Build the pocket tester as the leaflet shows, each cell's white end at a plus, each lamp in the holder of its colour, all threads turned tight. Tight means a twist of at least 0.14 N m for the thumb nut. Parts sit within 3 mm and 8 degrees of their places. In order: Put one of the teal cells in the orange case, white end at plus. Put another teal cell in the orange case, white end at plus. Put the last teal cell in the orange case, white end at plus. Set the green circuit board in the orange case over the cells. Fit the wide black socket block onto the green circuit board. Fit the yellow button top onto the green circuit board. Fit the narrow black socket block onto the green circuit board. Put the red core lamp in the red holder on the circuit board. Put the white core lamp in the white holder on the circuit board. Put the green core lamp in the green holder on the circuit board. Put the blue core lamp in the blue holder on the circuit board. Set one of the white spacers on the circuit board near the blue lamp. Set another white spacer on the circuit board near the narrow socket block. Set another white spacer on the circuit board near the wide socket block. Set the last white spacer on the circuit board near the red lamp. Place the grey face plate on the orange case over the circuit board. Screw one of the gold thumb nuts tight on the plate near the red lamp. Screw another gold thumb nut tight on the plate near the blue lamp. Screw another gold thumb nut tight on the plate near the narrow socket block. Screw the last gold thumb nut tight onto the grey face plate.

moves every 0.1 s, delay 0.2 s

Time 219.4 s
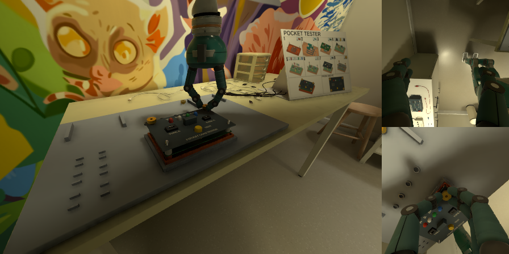C532 R511534333504600498585495447009t500486645i512512646m488512646e582462329 L360457214501600499586500551126t500575645i512426647m488426647e396420153 E469531

R501500500501558501500e504497498
R502500500500559500500
R502500500500559500500
R501500499500559500500
R501500499500559501500e504497498
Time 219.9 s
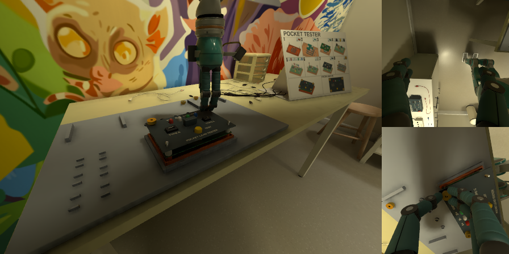C531 R508530338501600496501496400009t500486645i512512646m488512646e580457333 L357453218500600499586500551126t500575645i512426647m488426647e393416157 E469531

R501500499500558501500
R501500499500554500500t500508497i500495498m500494498
R500500499500534500500t500503499i500498499m500498499
R500499500500512500500t500499500i500501500m500501500
Rt500498500i500502500m500502500
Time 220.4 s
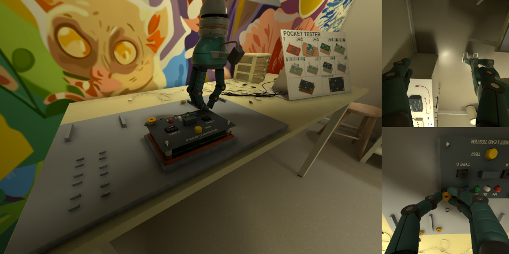C531 R508530337498600498413497451009t500486645i512512646m488513646e582457332 L357453218501600499586500551126t500575645i512426647m488426647e393416157 E469531

R500500500t500497500i500503500m500503500
Rt500496500i500504500m500504500
Rt500496500i500506500m500504500
Ri500504500
Rm500502500
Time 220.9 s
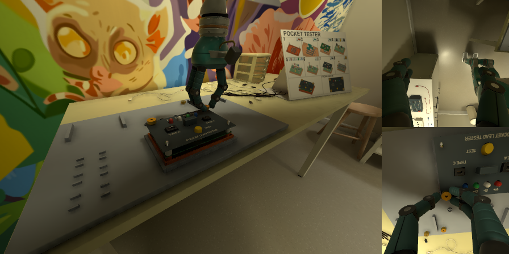C531 R508530337498600498412497453017t500482646i512516646m488517646e582457332 L357453218500600499586500551126t500575645i512426647m488426647e393416157 E469531

hold
R500500500500496500500
R500499500500475500500
R499499501500453500500
R499499501500444500500e494498502
